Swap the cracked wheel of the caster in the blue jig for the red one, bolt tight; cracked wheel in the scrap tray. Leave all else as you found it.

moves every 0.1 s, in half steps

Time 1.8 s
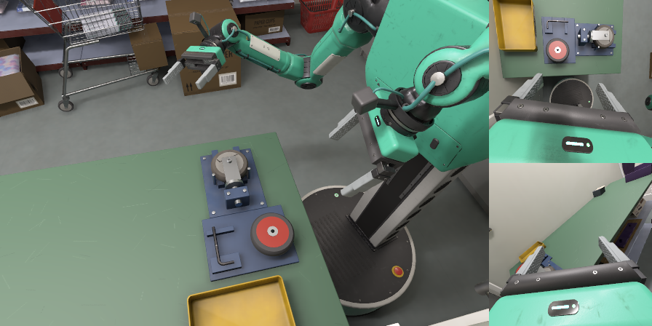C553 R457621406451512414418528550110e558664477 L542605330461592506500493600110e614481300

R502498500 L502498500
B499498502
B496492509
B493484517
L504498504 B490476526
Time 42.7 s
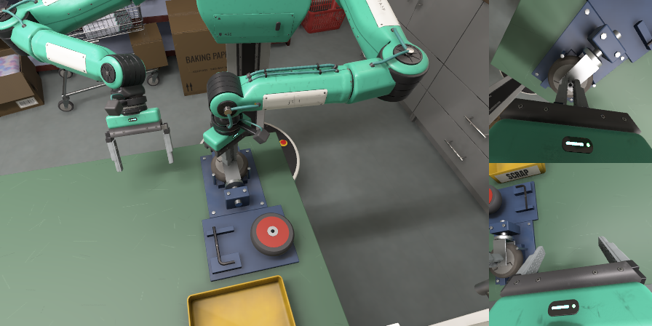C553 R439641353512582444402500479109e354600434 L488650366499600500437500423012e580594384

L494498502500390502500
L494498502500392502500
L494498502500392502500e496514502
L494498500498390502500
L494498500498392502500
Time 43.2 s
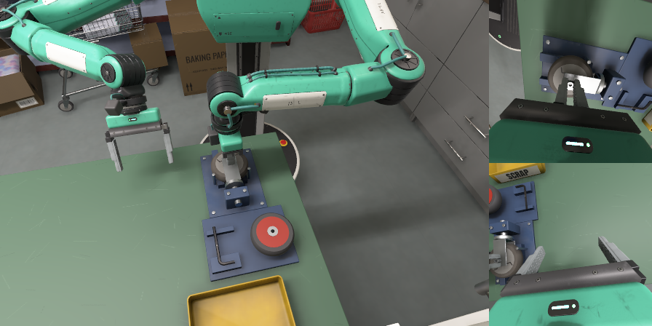C553 R439641353512582444402500479109e354600434 L488650367500600501532501405012e579598385

L494498498498392502500
L494498498498392502500e496516502
L496498498498392502500
L496498498498392502500
L496498498498390502500
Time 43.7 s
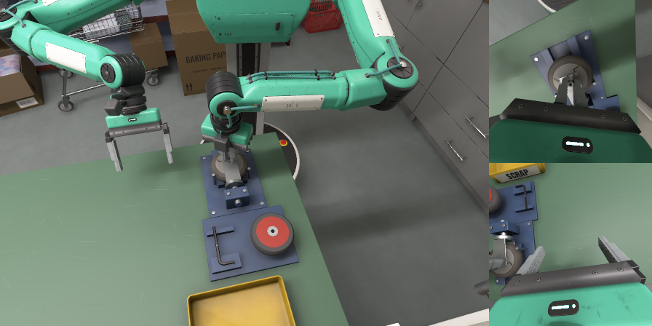C553 R439641353512582444402500479109e354600434 L488650367500600501597501476012e579603386

L496498498498390502500e494518504
L498498498498392502500
L498498500498390500500
L498498500498390500500
L498498500498392502500e494522506
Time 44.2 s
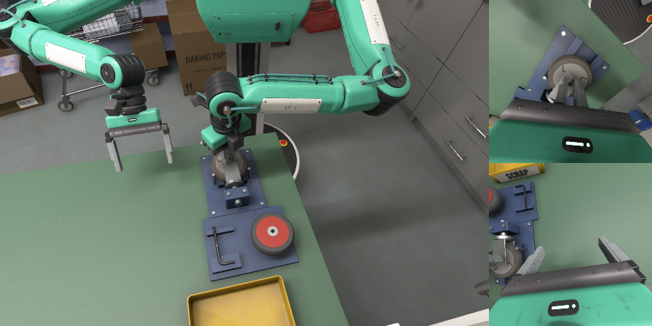C553 R439641353512582444402500479109e354600434 L487650367499600501573500569012e578609387

L498498500498392502500
L498498500498390500500
L498500500500398500500
L498500500500436502500e496514504
L498500502498476502500
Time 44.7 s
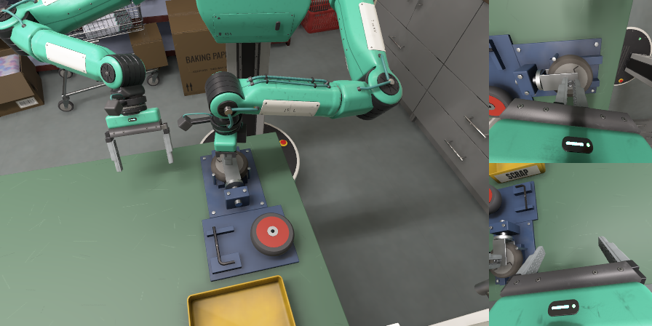C553 R439641353512582444402500479109e354600434 L487650366499600501503499600012e576614389

hold
hold
L500500502500500502510
hold
hold
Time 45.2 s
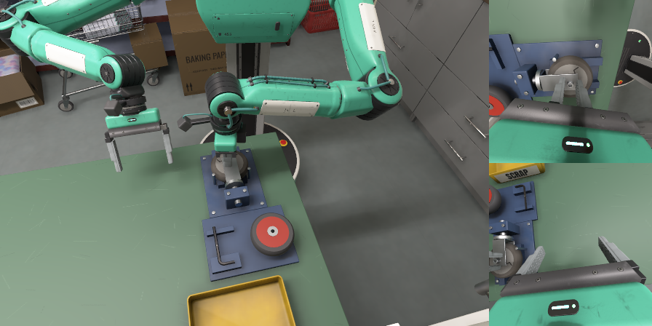C553 R439641353512582444402500479109e354600434 L487650366498600500502500600022e576614389

L502496502
L502496502500508500500
L502498502500544500500
L500498502500584500500
L502498500500604502500
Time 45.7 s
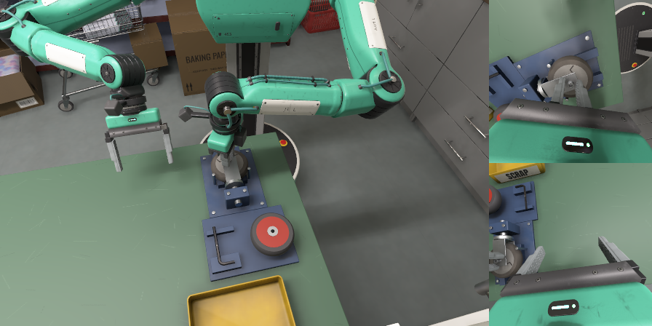C553 R439641353512582444402500479109e354600434 L487650366499600501543500590022e577612388

L502498502500608502500e508472492
L502498502500608502500
L502498502500608500500
L502498502500606500500
L502496502500606502500e504476494
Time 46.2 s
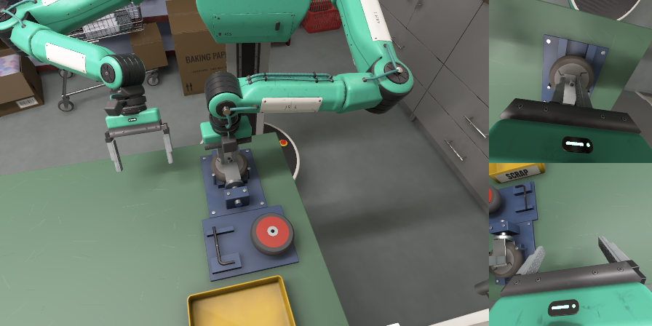C553 R439641353512582444402500479109e354600434 L487650366499600501599501512022e578606387

L504498502500606502500
L504498502500608502500
L502498502500608502500
L500498502498608502500e498478494
L500498502498608500500
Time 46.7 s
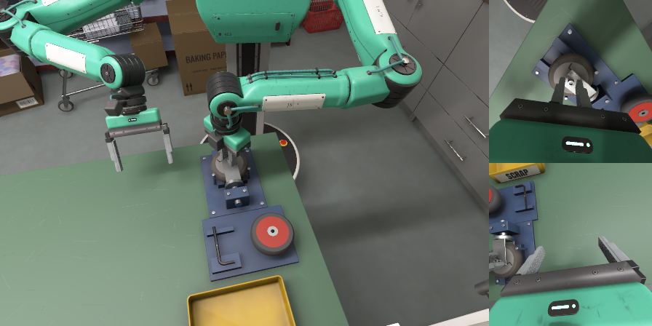C553 R439641353512582444402500479109e354600434 L487650366498600500563501422022e579600385

L502496502500606500500
L502498502500608500500
L502498502500608502500
L502498502500608502500e498482496
L502498502500608500500
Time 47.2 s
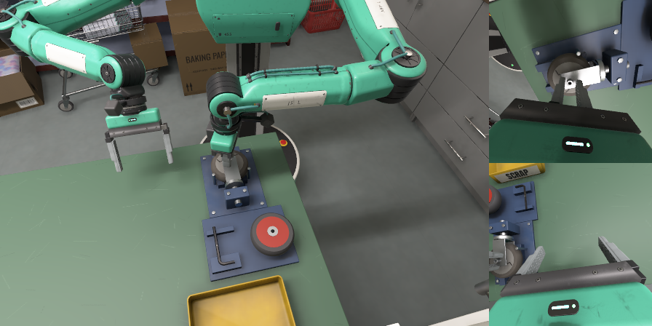C553 R439641353512582444402500479109e354600434 L487650366498600501468500405022e580596385

L502498502498608500500
L500498502498608502500
L502496502500606502500
L502498502500608500500e498486498
L502498502500608500500
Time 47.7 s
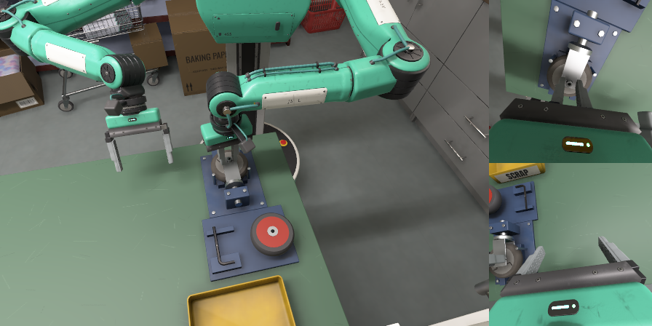C553 R439641353512582444402500479109e354600434 L487650366499600500403499476022e580593384

L502498502500608500500
L500498502500608502500
L500498502500600502500
L502498502498562502500e498490498
hold
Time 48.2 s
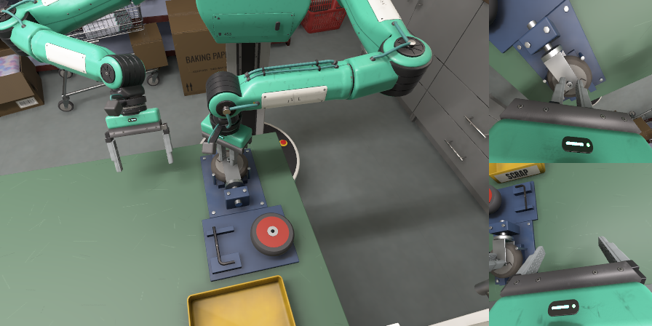C553 R439641353512582444402500479109e354600434 L487650366498600500414499552022e580590384

L502498502500504500500
L502498502500500500478
hold
hold
hold
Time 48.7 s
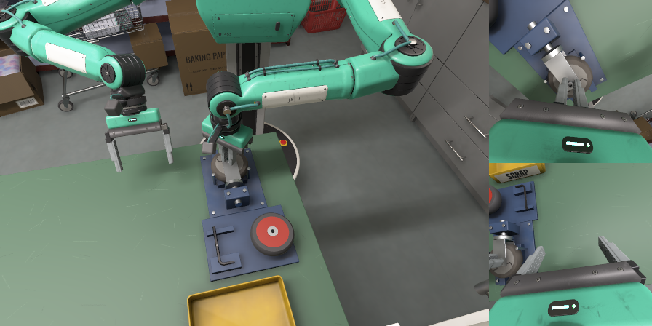C553 R439641353512582444402500479109e354600434 L487650366499600500415499552012e580590384

L500498504500492500500
L500498504500456500500
L500498504500416500500
L500498504500396500500
L498498504500392500500e500510502
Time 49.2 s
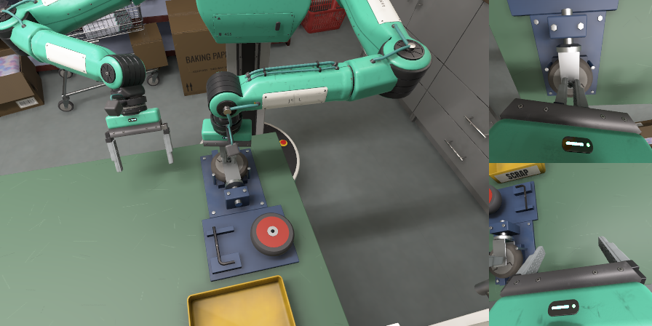C553 R439641353512582444402500479109e354600434 L488650366499600500400499492012e580592384

L498498504500392502500
L496498504500392502500
L496498504500392502500e494512500
L494498504500392502500
L494498504500392502500
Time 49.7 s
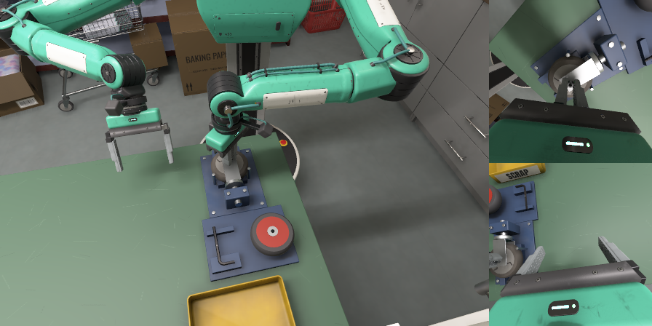C553 R439641353512582444402500479109e354600434 L488650366500600500452500412012e580594384

L494498502500390502500
L492498502500392502500e496514502
L492498500500392502500e498512502
L494498500498392502500e496516502
L494498498498392502500
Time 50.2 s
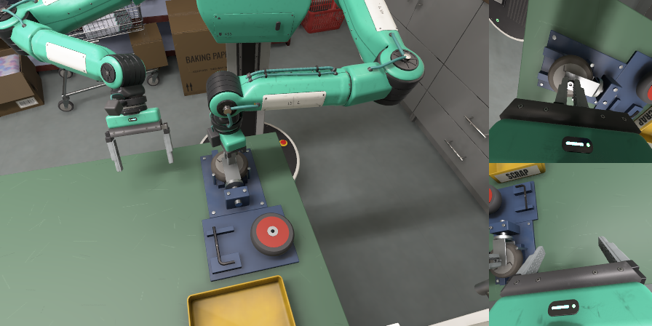C553 R439641353512582444402500479109e354600434 L488649367500600501548501413012e579598385

L496498498498390502500
L496498498498390502500
L496500498498390502500e498518504
L496500500498392502500
L496500500498392500500
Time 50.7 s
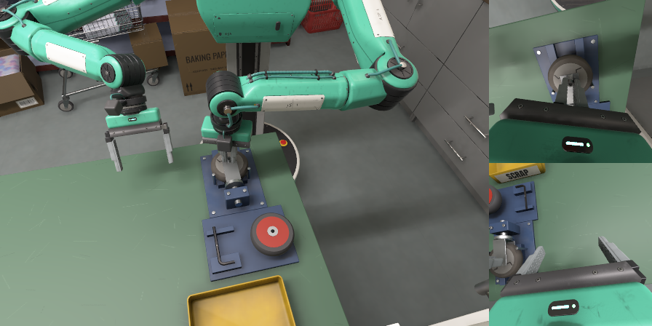C553 R439641353512582444402500479109e354600434 L487649367499600501600501494012e579603386

L496500500498392500500e494520504
L498500500498392502500
L498500500498390502500
L498500500500392502500e494524506
L498500500498390502500
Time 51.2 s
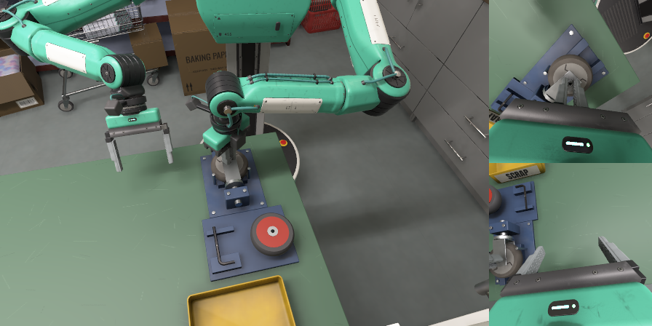C553 R439641353512582444402500479109e354600434 L487649367499600501559500581012e578609387

L498500500498390500500
L498500500500400500500
L498500500500436502500
hold
hold
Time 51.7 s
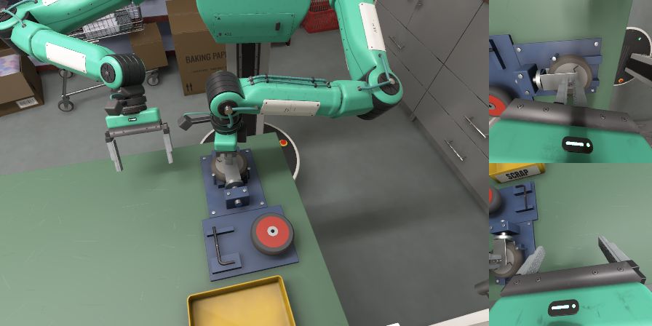C553 R439641353512582444402500479109e354600434 L487649366499600501504499600012e576614389

hold
L498500502498498500510
Le500494498
L500500502500500502500
hold
L504498502500522502500
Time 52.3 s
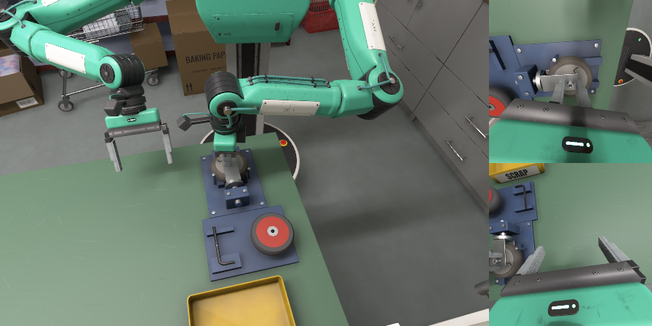C553 R439641353512582444402500479109e354600434 L487649366498600501504499600022e577613389

L502498502498562500500
L500498502498592500500
L502496502500602500500
L502496502500600502500e506472492
L502498500500600502500
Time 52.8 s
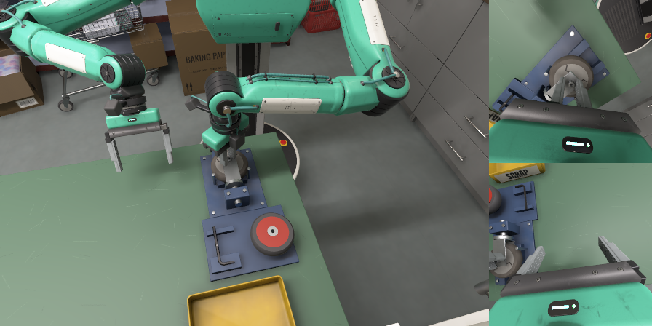C553 R439641353512582444402500479109e354600434 L487649366499600500573501568022e578608387

L502498500500600500500
L502498502500600500500
L502498502500602502500
L502498502500602502500e504480496
L502498502500602500500
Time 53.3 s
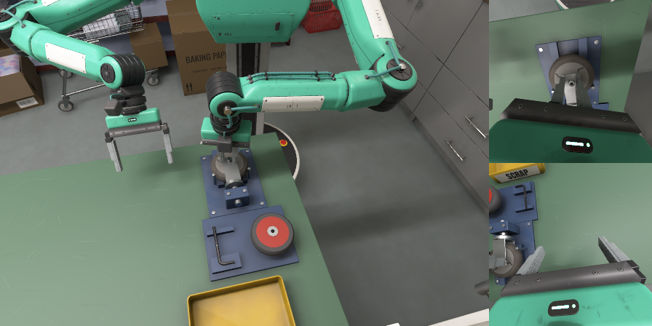C553 R439641353512582444402500479109e354600434 L487649366498600500598502480022e579603386

L502498502500602500500
L502498502500602500500
L502496502500602502500e502482496
L502498502500602502500
L502498502498602500500
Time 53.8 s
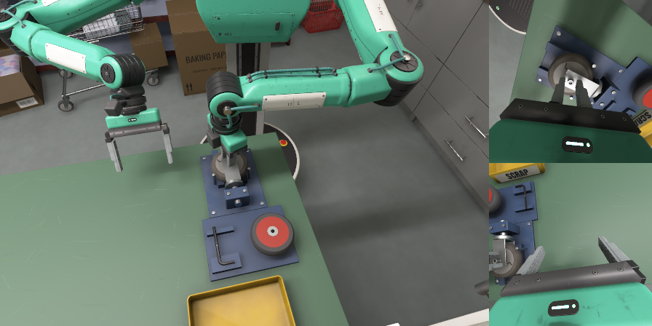C553 R439641353512582444402500479109e354600434 L487649366498600501541501409022e580598385

L502498502498602500500
L500498504500600500500e496482496
L502498502500600500500
L502498502500602502500
L502498502500602502500
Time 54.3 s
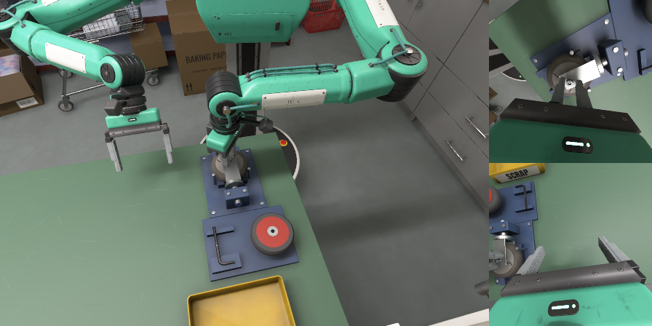C553 R439641353512582444402500479109e354600434 L487649366499600500449500414022e580595384

L502498502500602500500
L500498502500578500500
L500498502500538502500
hold
hold
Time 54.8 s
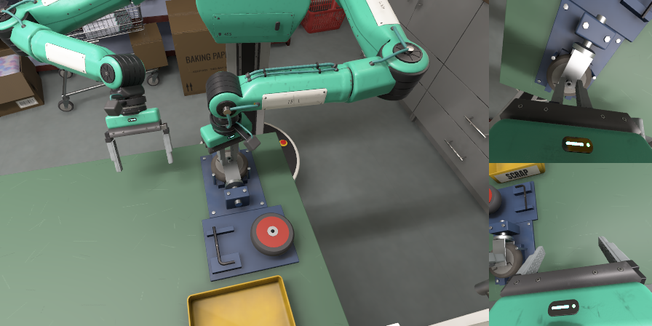C553 R439641353512582444402500479109e354600434 L487649366498600501412499453022e580594384

L502498502498500500478
hold
hold
L498498500500500500500
L498498500500478500500e494496498
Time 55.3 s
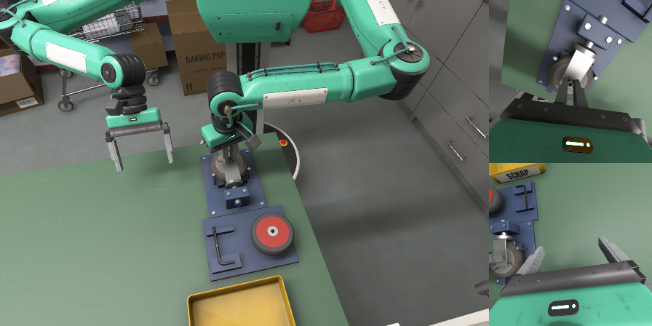C553 R439641353512582444402500479109e354600434 L488649366499600501412499453012e580593384

L498498500500436500500
L498496500498408502500
L498496500498400502500
L496496500500398500500e498512502
L496496500500396500500
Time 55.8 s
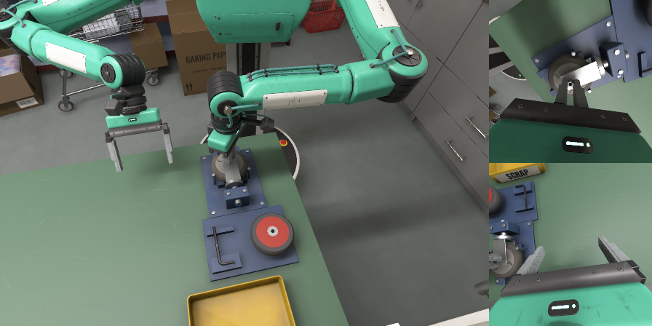C553 R439641353512582444402500479109e354600434 L488649367499600501469501405012e580596384

L496496500498396500500
L496496500498398502500e500510502
L496496500498396502500
L496496500498396502500
L496496498498398500500
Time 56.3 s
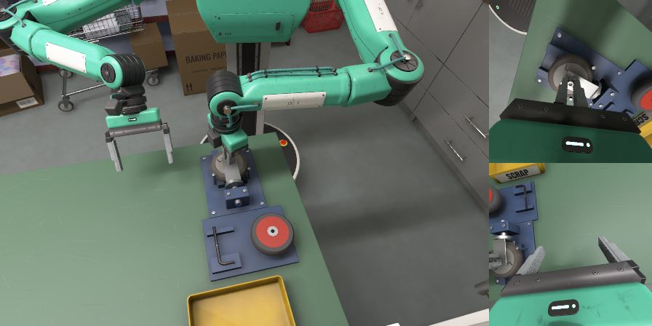C553 R439641353512582444402500479109e354600434 L488649367499600501559501419012e579599385

L496496498498398502500e496514502
L498496498498398502500
L498494500498398502500
L498494500498396500500
L498494500498396500500e494512502
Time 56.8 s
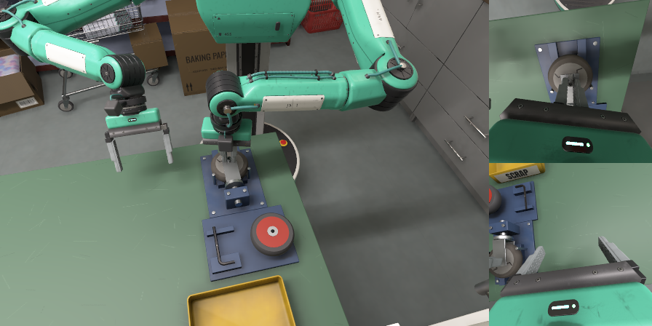C553 R439641353512582444402500479109e354600434 L487649367500600501600500501012e579604386

L498494500498398502500
L498494500498396502500
L498494500498396500500
L498494500500398500500e492518504
L498494500498398502500
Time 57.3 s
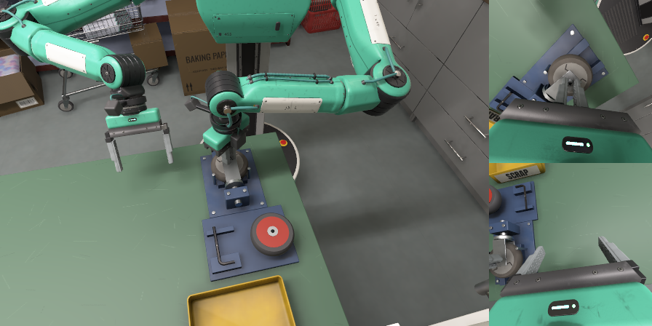C553 R439641353512582444402500479109e354600434 L487649367499600501557499582012e578609387

L498494500498396502500
L498494500498420500500
L498494500500460500500
hold
hold
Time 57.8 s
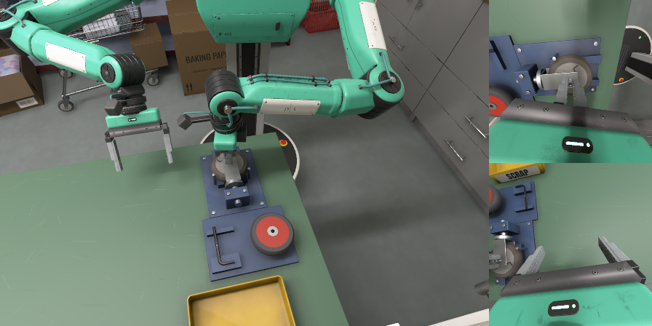C553 R439641353512582444402500479109e354600434 L487649366499600501505499600012e576613389

L498480502498500502500
L498462502
L500452502e497472490
L502450502e495464488
L504444502e503448486
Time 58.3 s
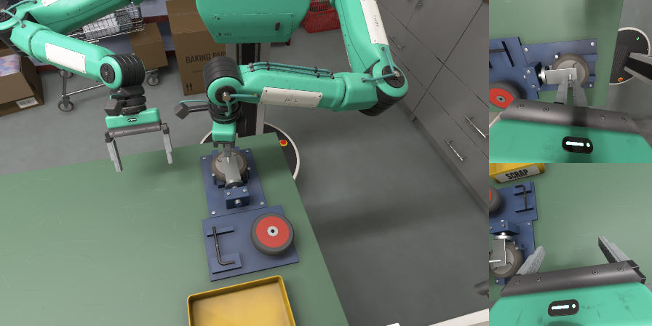C553 R439641353512582444402500479109e354600434 L487640366499600500506500600012e576607387

L510440503e511438485
L543452514e544436492
L577470524e580460506
L598484531e601468517
R506496504 L602494535e603472525
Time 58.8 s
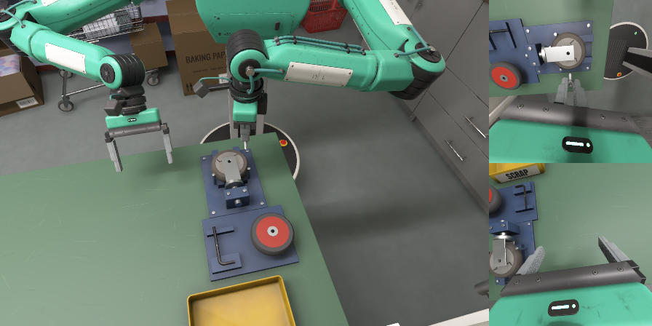C553 R439641353512582444402500479109e354600434 L501630370498600500506500600012e592594387

R521498511 L602498535e598482531
R543498522 L600500535
R570498535e532522452 L602500535
R590496543 L604498533
R601496547500500500500 L600498533
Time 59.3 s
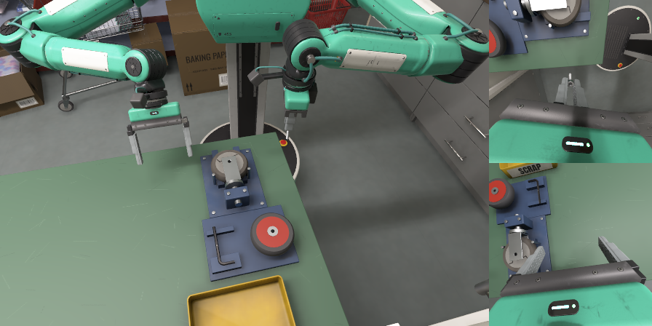C553 R453641360512582444402500479109e361605424 L528630379498600500506500600012e619592398

R601498549 L588500530
R601500549 L567498523
R597500547e588536427 L543498516
R594508541e593534433 L520500509
R584516532 L506500504
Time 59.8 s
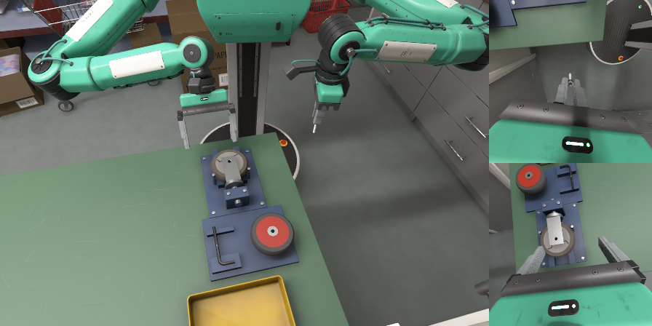C553 R480642371512582444402500479109e383616405 L544630383499600500506500600012e633592408

R555528513
R524536495
R506528492
R500516494
R500508498
